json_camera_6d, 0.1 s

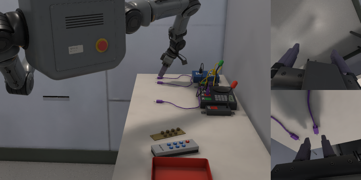R 153 -96 1897, -38 79 49, -31 39 -87, 33. L -476 -62 1667, 1 94 35, 81 -21 55, 94. Base. Camera 1416, -1 -94 -35
{"right": {"position": [0.153, -0.096, 1.897], "rotation": [0.872, 0.480, -0.093, -0.306, 0.388, -0.869], "gripper": 0.033}, "left": {"position": [-0.476, -0.062, 1.667], "rotation": [-0.587, -0.275, 0.761, 0.809, -0.214, 0.547], "gripper": 0.094}, "base": [0.000, 0.000, 0.000]}

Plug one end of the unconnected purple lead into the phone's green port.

{"right": {"position": [0.151, -0.081, 1.901], "rotation": [0.834, 0.546, -0.082, -0.309, 0.339, -0.889], "gripper": 0.033}, "left": {"position": [-0.476, -0.062, 1.667], "rotation": [-0.587, -0.275, 0.761, 0.809, -0.213, 0.547], "gripper": 0.094}, "base": [0.000, 0.000, 0.000]}
